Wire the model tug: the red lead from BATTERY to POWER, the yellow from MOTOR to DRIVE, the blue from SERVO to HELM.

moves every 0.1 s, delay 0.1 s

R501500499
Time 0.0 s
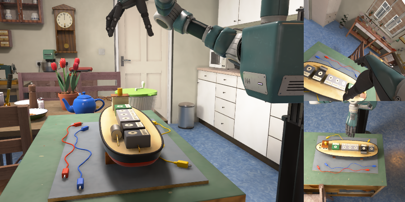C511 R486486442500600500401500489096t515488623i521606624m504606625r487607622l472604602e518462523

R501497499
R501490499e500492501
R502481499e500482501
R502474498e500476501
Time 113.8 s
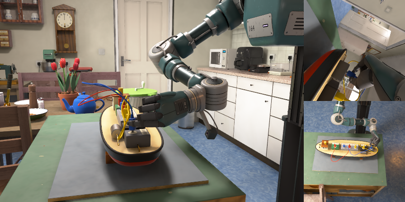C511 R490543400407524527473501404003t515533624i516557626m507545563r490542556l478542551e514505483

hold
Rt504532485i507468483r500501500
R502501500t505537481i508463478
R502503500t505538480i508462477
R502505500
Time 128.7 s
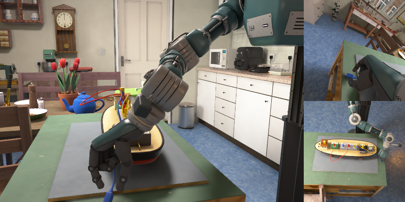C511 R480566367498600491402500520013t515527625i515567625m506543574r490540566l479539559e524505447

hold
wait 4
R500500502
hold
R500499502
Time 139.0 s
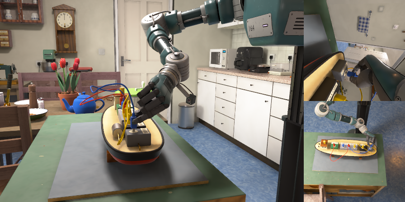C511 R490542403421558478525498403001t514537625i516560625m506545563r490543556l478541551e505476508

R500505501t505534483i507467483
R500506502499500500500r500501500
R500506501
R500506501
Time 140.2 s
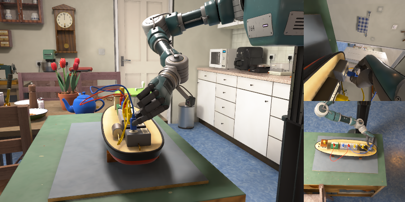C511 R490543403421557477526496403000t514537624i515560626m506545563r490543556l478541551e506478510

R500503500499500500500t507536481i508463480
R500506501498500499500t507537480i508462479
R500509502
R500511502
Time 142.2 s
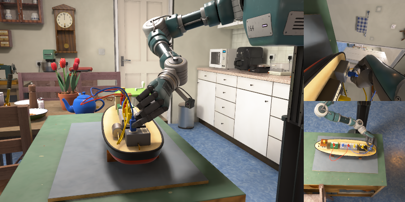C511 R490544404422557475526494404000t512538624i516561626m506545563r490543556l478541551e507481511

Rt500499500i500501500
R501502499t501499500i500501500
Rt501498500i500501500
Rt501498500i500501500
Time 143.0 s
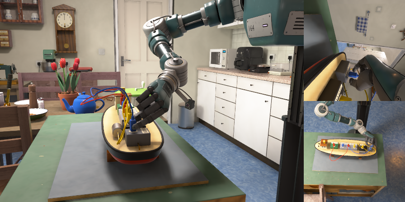C511 R490545404422557475526494404013t513528624i515568626m506545564r490543558l478540553e507481511

Ri500498500m500499504r500497504
R501499499t501500500m500500502r500499505l500500502
Rm500500502
R501498499m500500502r500500502l500500502
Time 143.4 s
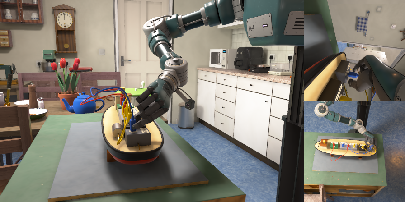C511 R490545404422557475526494404014t514527624i515567626m507544570r490540564l479539557e507481511

R502497500m500500502r500500501l500500502
R505495500m500500502
R508492501m500500502
R514489503m500500502
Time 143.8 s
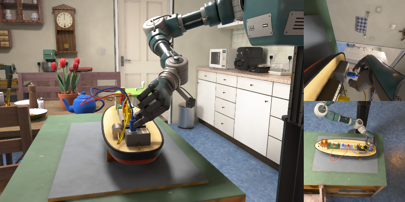C511 R491543404422557475526494404014t515527624i515567626m507544572r490540566l478539559e507480511

R519486505t501497500i500503500
R524482506t501492500i500508500
R526477506t500492500e499488505
R528473507e499487504
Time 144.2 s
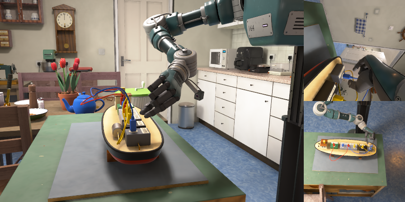C511 R499537406422557475526494404021t515522624i515572626m507544574r490540566l478539559e507478513

R527472507e499486504
R522478506e499489503
R515485503e499492501
R508493501e500497501
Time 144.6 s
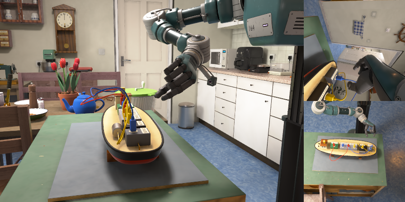C511 R508528409422557475526494404026t515518624i515575626m507544574r490540566l478539559e507473514

Re500498501
hold
hold
hold
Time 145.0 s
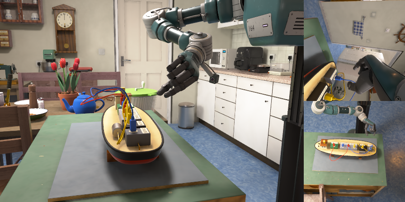C511 R509526410422557475526494404026t515518624i515575626m507544574r490540566l478539559e506472514

hold
hold
hold
hold
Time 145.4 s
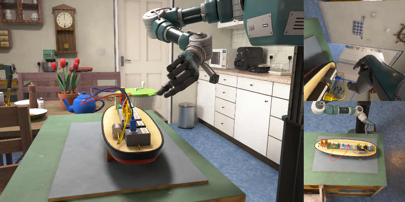C511 R509526410422557475526494404026t515518624i515575626m507544574r490540566l478539559e506472514

hold
hold
hold
hold
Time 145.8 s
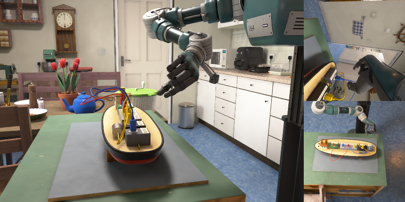C511 R509526410422557475526494404026t515518624i515575626m507544574r490540566l478539559e506472514

done
